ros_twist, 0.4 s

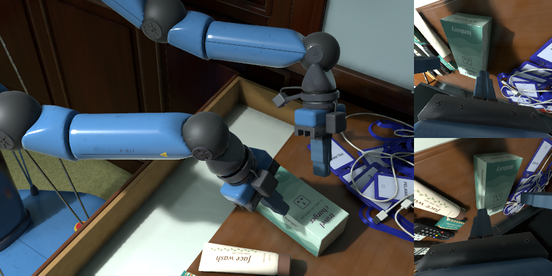R 752 113 900, 49 33 -81, 1 92 38, 0. L 779 239 899, 35 -40 -85, 35 90 -28, 0. Camera 947 -417 1620, -39 59 -70, 83 55 0

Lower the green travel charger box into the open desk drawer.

right_twist: {linear: {x: -0.001, y: 0.002, z: -0.019}, angular: {x: 0.00, y: 0.00, z: 0.00}}
right_gripper: {position: 0.000}
left_twist: {linear: {x: 0.000, y: 0.000, z: -0.016}, angular: {x: 0.00, y: 0.00, z: 0.00}}
left_gripper: {position: 0.000}
